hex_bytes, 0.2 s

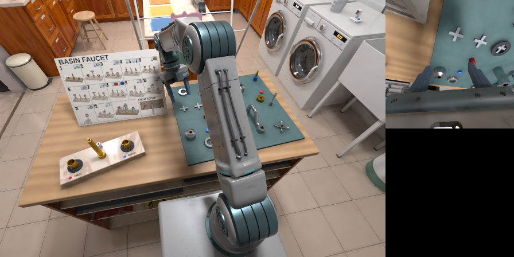R -53 554 590, 23 92 -32, 80 1 60, 72. Base. Camera 682, 0 80 59, 100 0 0

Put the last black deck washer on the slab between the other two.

75DA4184580A77684C593800800800
